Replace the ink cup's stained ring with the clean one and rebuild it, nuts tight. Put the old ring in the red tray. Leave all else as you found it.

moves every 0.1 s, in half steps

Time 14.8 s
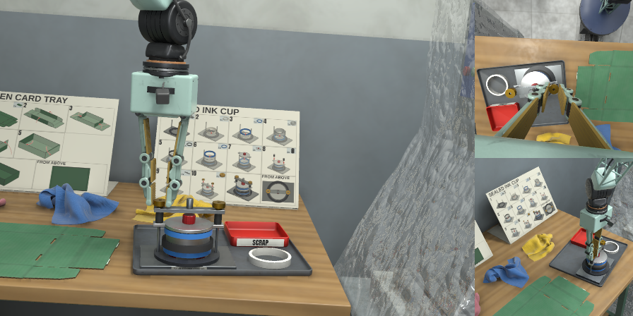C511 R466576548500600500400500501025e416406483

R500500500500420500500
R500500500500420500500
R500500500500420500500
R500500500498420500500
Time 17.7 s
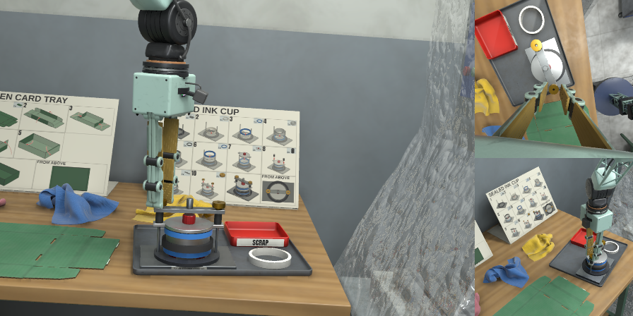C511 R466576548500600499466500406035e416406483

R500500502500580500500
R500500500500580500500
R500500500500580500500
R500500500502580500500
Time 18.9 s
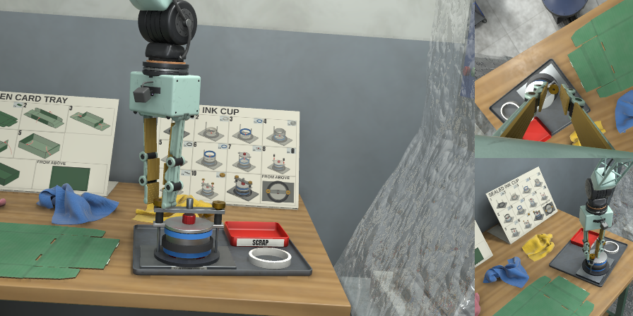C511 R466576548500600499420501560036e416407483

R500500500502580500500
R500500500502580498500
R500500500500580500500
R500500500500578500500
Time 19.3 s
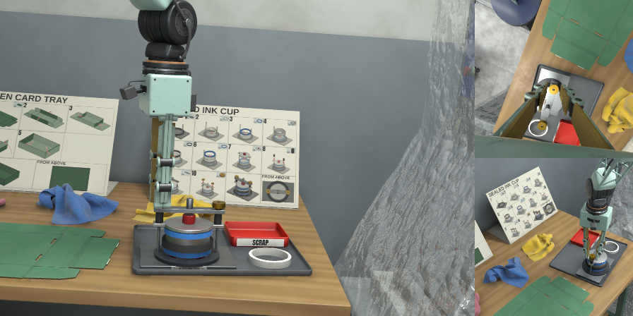C511 R466576548500600500477500597035e416406483

R500500500500580500500
R498500500500580500500
R500500500500580500500
R500500500500580500500
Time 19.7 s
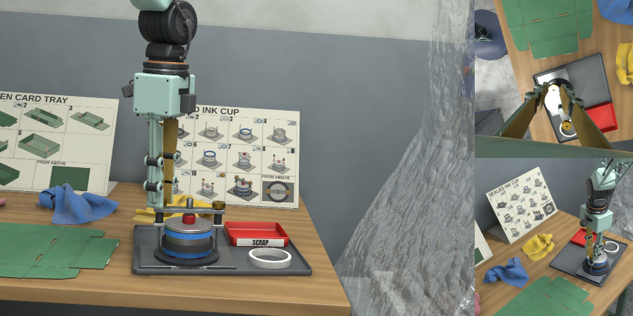C511 R466576548500600499538501592035e416407483

R500500500500580500500
R500502500500578498500
R500500500500580498500
R500498500502580500500
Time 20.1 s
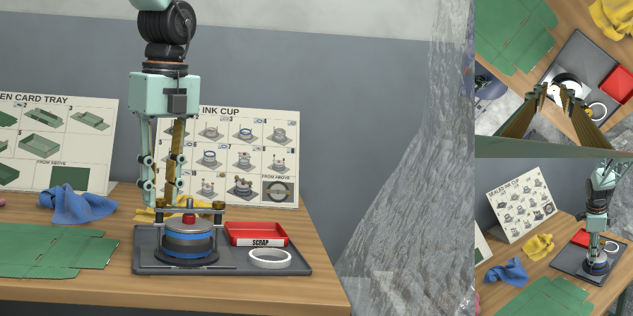C511 R466576548501600499585500553035e416407484

R502500500502580500500
R500502500500564500484
R498500500500534500500
R500500500500496500500
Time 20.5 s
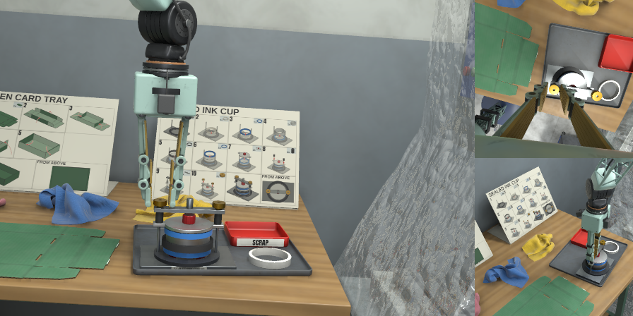C511 R466576548500600500598500518029e416406483

R500500500500454500500
R500500500500426500500
R500500500500418500500
R500500500498418500492
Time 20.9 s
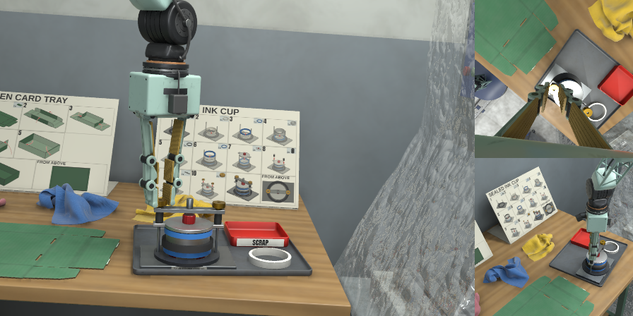C511 R466576548500600500575500566025e416406483

R500500500498418500500
R500500500500420500500
R500500500500420502500
R500500500498420500500
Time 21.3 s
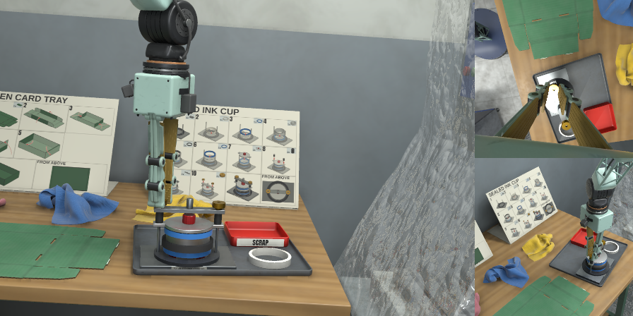C511 R466576548500600500522500598025e416406483

R500500500498420500500
R500500500500420500500
R500500500500420502500
R500500500498420500500
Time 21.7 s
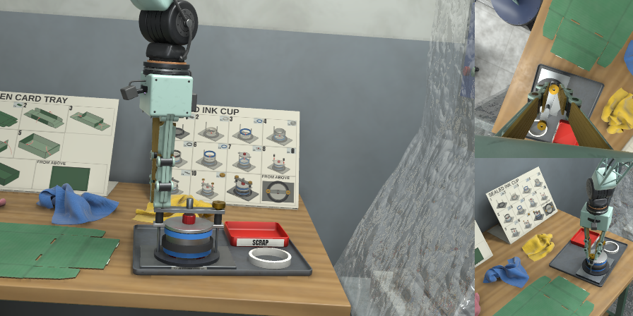C511 R466576548500600500461500592025e417406483

R500500500498420500500
R500500500500420500500
R500500500500420500500
R500500500500420500500
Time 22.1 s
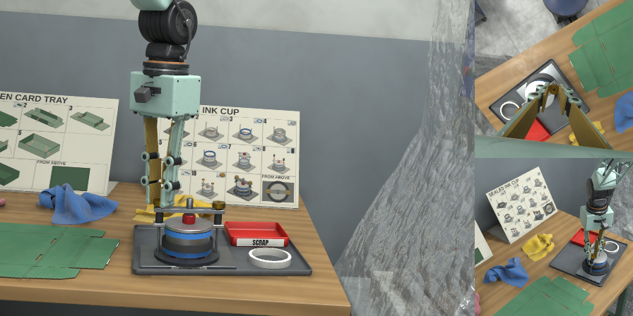C511 R466576548500600500415500552025e416406483

R500500500500420500500
R500500500500420500500
R500500500498420500500
R500500500498420500500
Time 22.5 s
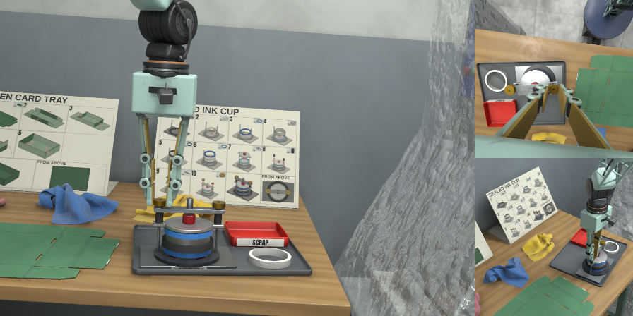C511 R466576548500600499400500493025e416406483

R500500500500420500500
R500500500500420500500
R500500500500420500500
R500500500500420500500
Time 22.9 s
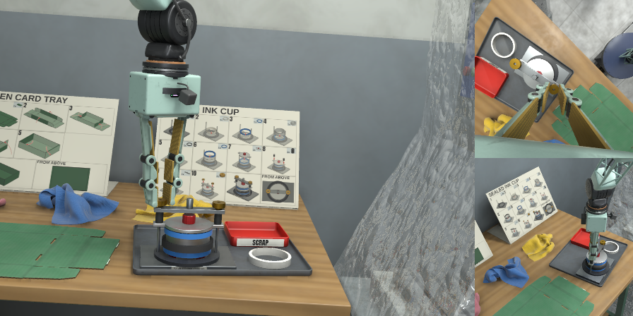C511 R466576548501600500423500436025e416406483

R500500500500420500500
R500500500498420500500
R500500500498420500500
R500500500500420500500
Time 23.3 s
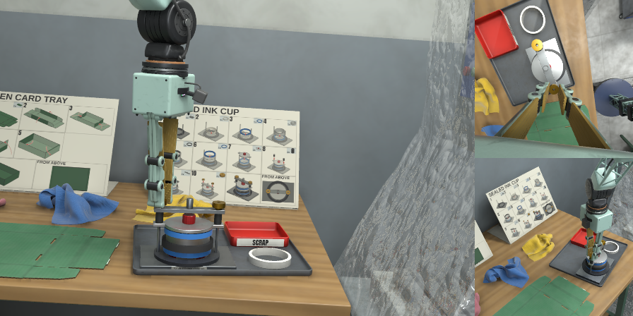C511 R466576548501600500475500403025e416406483

R500500500500420502500
R500500500498420502500
R500500500498420500500
R500500500500420498500
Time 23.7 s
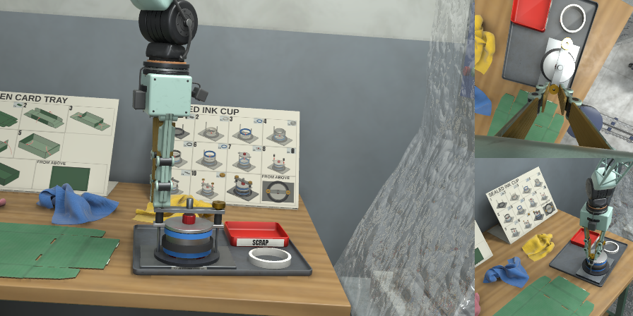C511 R466576548500600500536499407025e416406483

R500500500500422500510
R500500500500446500500
R500500500500478500500
hold
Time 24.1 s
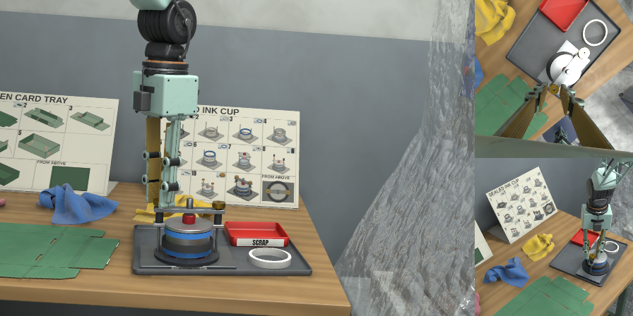C511 R466576548501600500564500423036e416406483

hold
hold
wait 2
R500500500500534500500
R500500500500568500500
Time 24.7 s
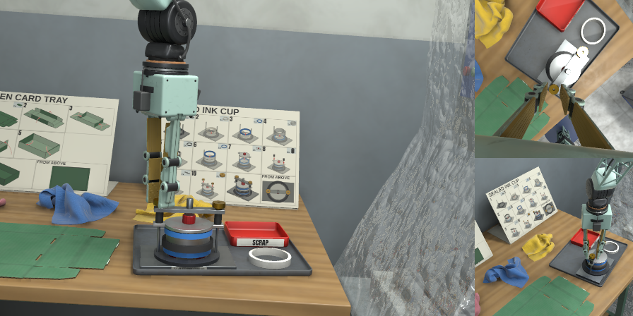C511 R466576548501600500555500417036e416406483

R500500500500580500500
R500500500500582500500
R500500500500580500500
R500500500500580500500
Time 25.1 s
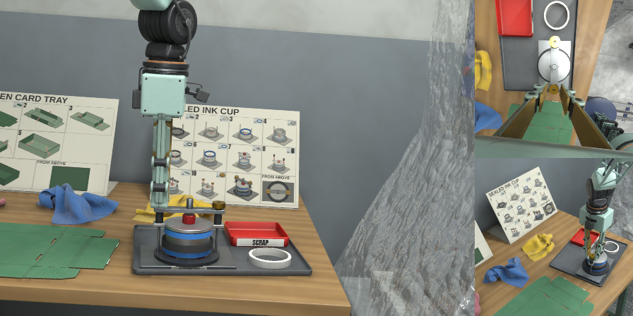C511 R466576548500600500497500400036e416406483

R500500500500580500500
R500500500500580500500
R500500500500580500500
R500500500500580498500
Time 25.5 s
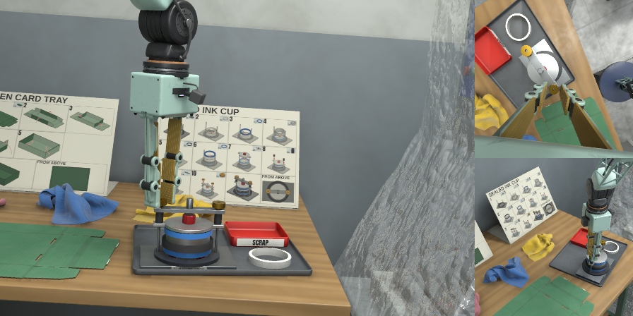C511 R466576548500600499439500421036e416406483

R500500500500580498500
R500498502500578500500
R500500500500580500500
R500500500500580500500
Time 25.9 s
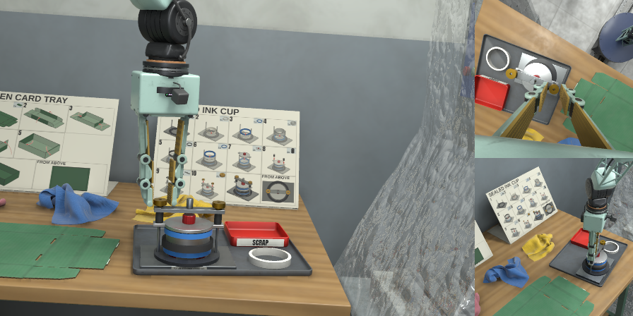C511 R466576548500600499404500471036e416406483

R500500500500580500500
R502500500500580500500
R500500500500580500500
R500500500500580498500
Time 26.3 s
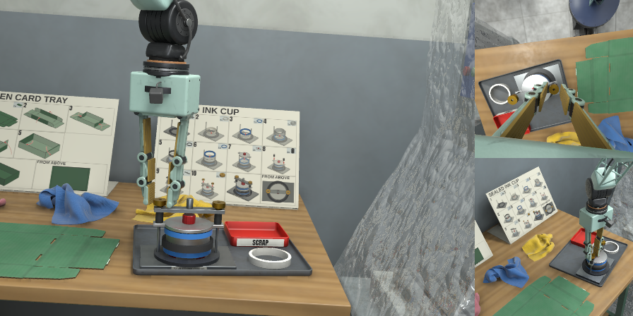C511 R466576548500600499405500532036e416407483

R500500500502580498500
R500500500502580500500
R500500500500580500500
R500500500500578500500
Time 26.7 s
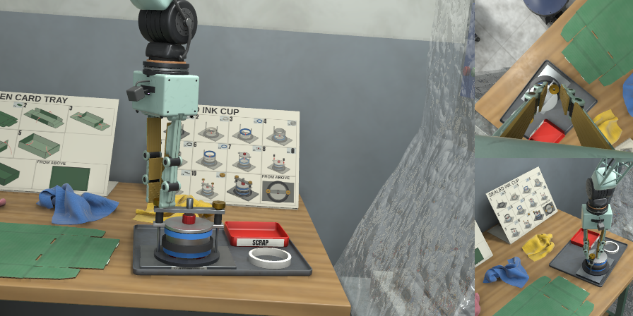C511 R466576548500600500442501582036e416406483

R500500500500578500500
R500500500500580500500
R500500502500580500500
R500500500500580500500
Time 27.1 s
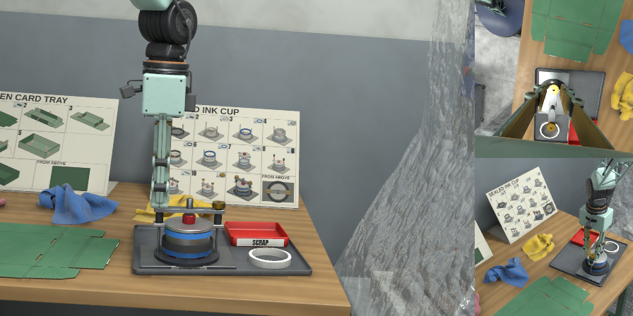C511 R466576548500600499500501600036e416406483

R500500498500580500500
R500500500500580498500
R500500500500580498500
R500500500502580500500
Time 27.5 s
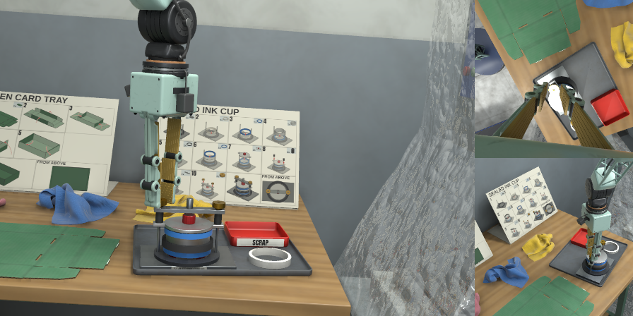C511 R466576548501600499558500581036e416406483

R500500500502580500500
R500500500500580500500
R500500502500580500500
R500500500500564500484
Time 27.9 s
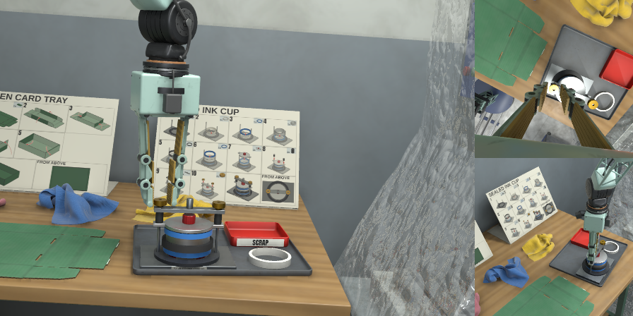C511 R466576548500600499595500532036e416406483

R500498500500534500500
R500500500500496500500
R500502500500454500500
R500500500500426500500
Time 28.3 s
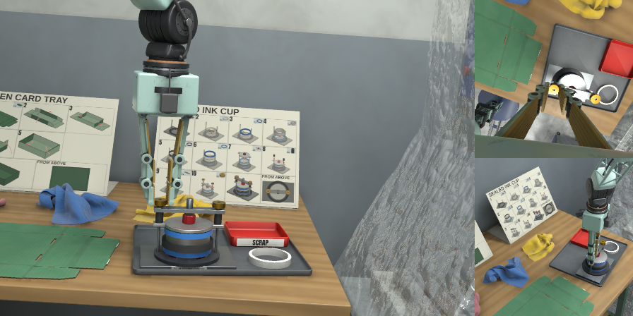C511 R466576548500600500595500533026e416406483

R500500500500418500500
R500500500500418500492
R500500500500420500500
R500500500500420500500
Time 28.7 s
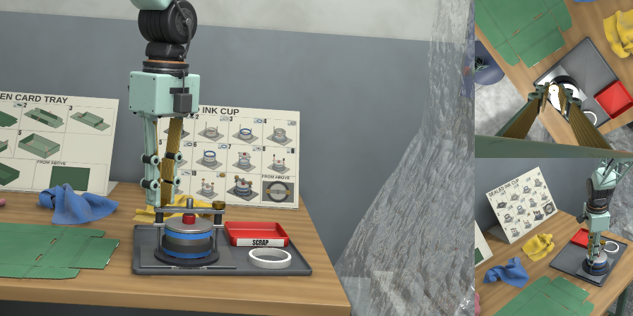C511 R466576548500600500557500582026e416406483

R500500500500420500500
R500500500498420500500
R500500500498420500500
R500500500500420500500
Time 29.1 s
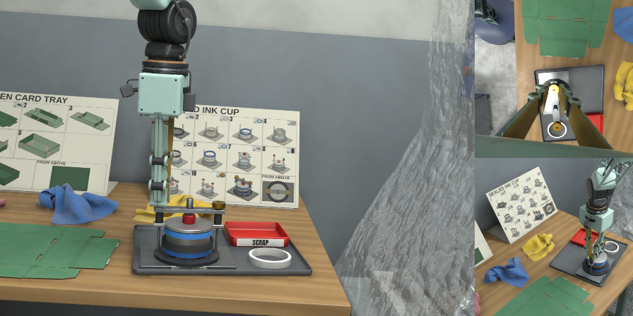C511 R466576548501600500499500600026e416406483

R500500500500420500500
R500500500498420500500
R500500500498420500500
R500500500498420500500
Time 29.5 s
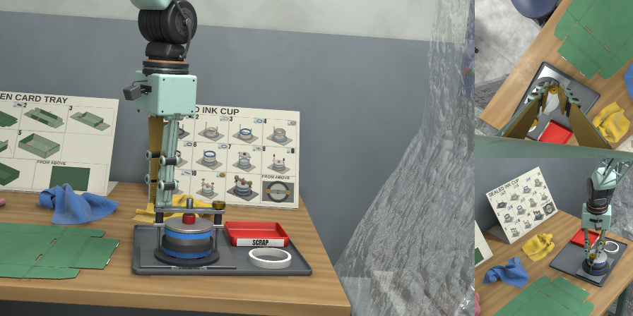C511 R466576548500600500441500581026e416406483

R500500500500420500500
R500500500500420500500
R500500500498420500500
R500500500498420500500
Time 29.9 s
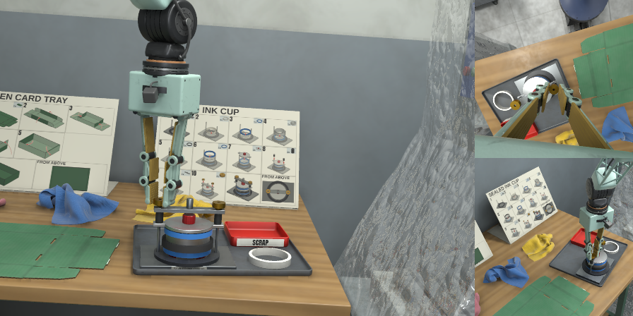C511 R466576548500600500408500539026e416406483

R500500500500420500500
R500500500500420500500
R500500500500420500500
R500500500500420500500
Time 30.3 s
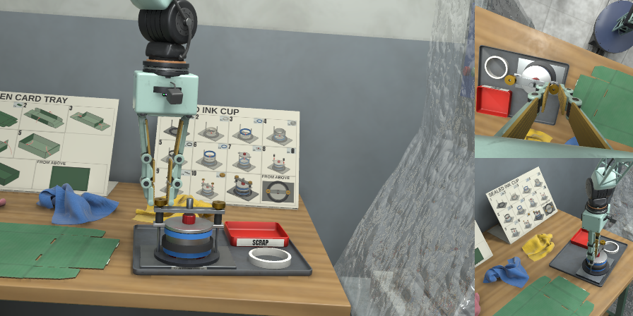C511 R466576548500600500405500470026e416406483

R500500500500420500500
R500500500498420500500
R500500500498420500500
R500500500500420500500
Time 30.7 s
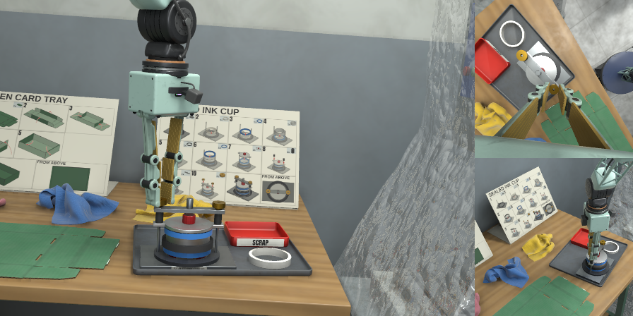C511 R466576548501600499434500425026e416406483

R500500500500420502500
R500500500498420502500
R500500500500420500500
R500500500500420500500
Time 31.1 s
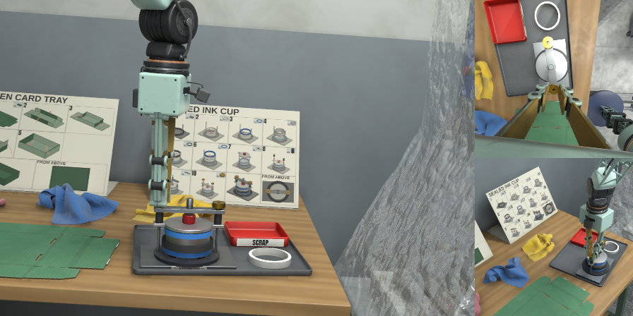C511 R466576548500600500498500400026e416406483

R500500500498420500500
R500500500500420500500
R500500500500422500510
R500500500500446500500
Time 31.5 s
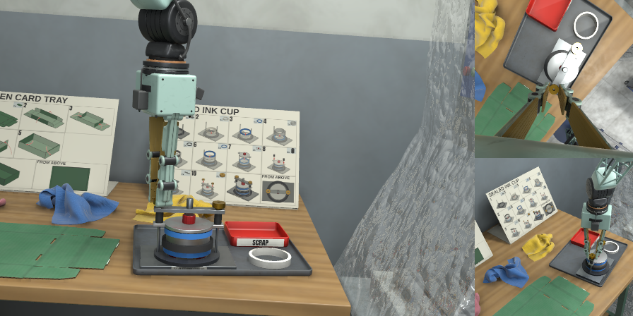C511 R466576548500600500549500413026e416406483

R500500500500478500500
R500498500500494500500
R500500500
hold
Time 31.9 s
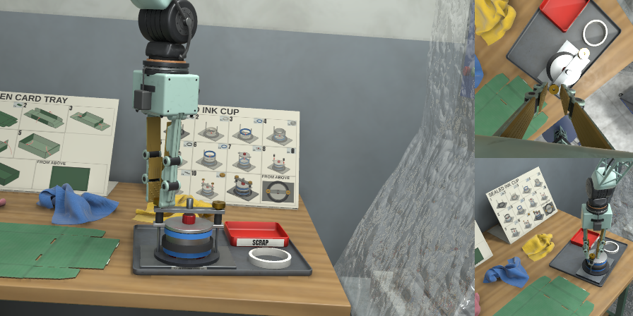C511 R466576548500600500565500424036e416406483

hold
R500500500500536500500
R500500500500570500500
R500500500500580500500
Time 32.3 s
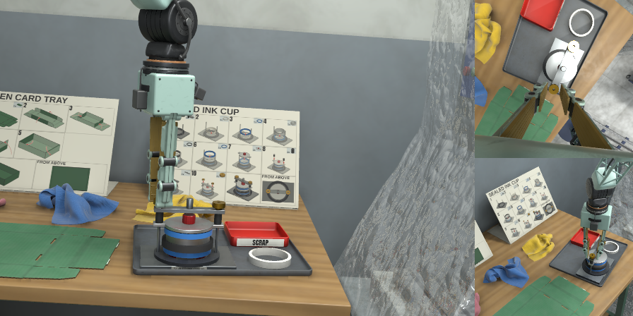C511 R466576548500600500535500406036e416406483

R500500500500580500500
R500500500500582500500
R500500500500582498500
R500500500500580498500
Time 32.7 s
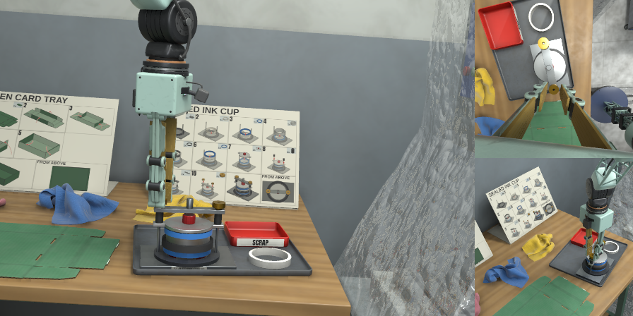C511 R466576548501600500473500404036e416406483

R500500500500580500500
R500500500500580500500
R500500500500578500500
R500500500500578500500
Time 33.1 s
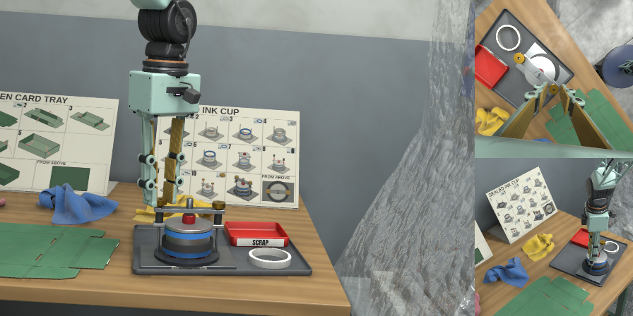C511 R466576548500600499423500437036e416406483

R500500500500580500500
R500500502500580500500
R500498500500580498500
R500500500500580498500
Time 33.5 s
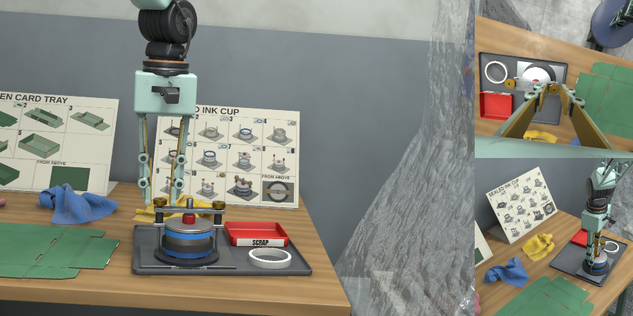C511 R466576548501600499401500486036e416406483

R500500500502580500500
R500500500502580500500
R500500500500580500500
R498500500500580500500
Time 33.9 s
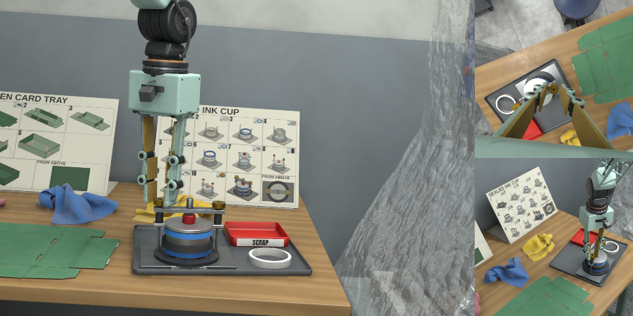C511 R466576548501600500415501553036e416406483

R500502500500580500500
R500500500500580500500
R500500500500580500500
R502500500500580500500
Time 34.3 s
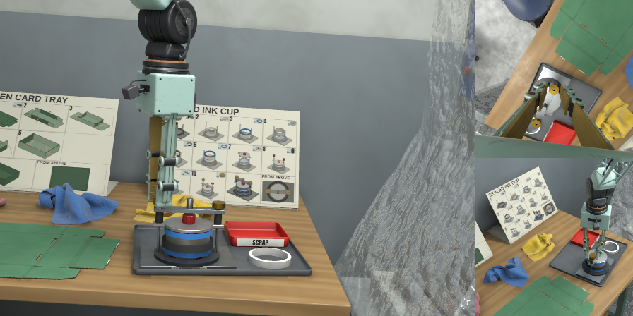C511 R466576548500600499462501593036e416406483

R500500500500580500500
R500500500500580500500
R500500500500580498500
R500500500500580498500
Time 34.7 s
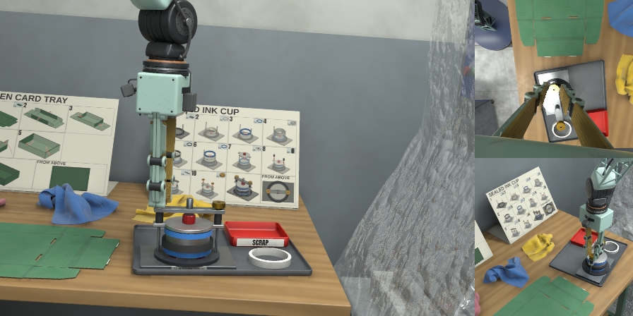C511 R466576548501600499523501597036e416406483

R500500500502580500500
R500500500502578500500
R500500500500578500500
R500500502500580500500
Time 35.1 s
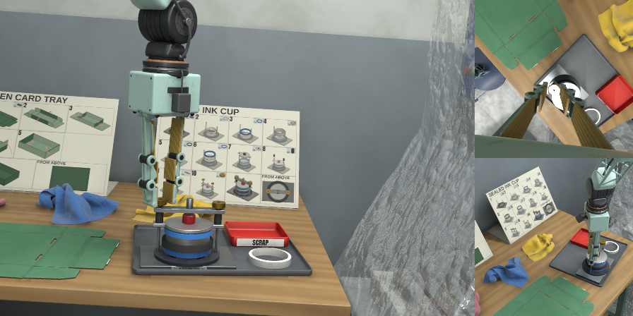C511 R466576548500600499575500566036e416406483

R500500500500580500500
R500498500500580500500
R500500500500566498484
R500500500500534498500
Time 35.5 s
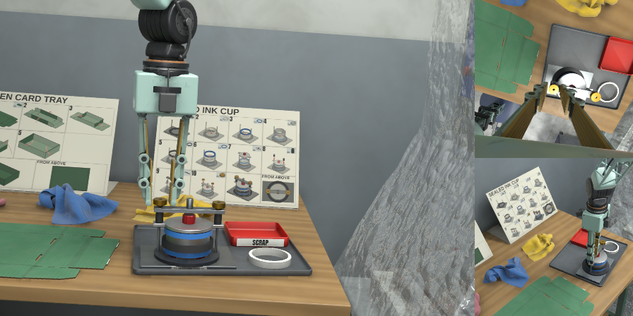C511 R466576548500600499598500521036e416406483

R500500500500494500500
R500500500500454500500
R500500500500426500500
R500500500500418500500
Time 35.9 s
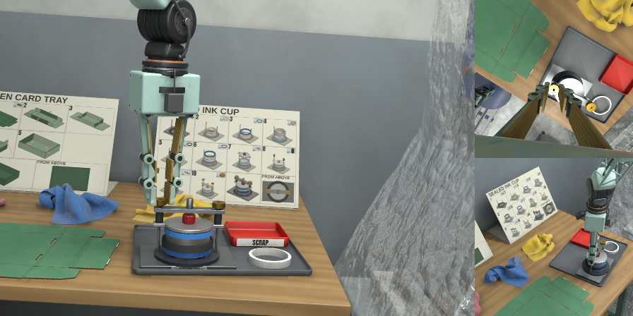C511 R466576548501600500588499547026e416406483

R500500500500418502491
R500498500498420500500
R500498500498420500500
R500498500498420500500
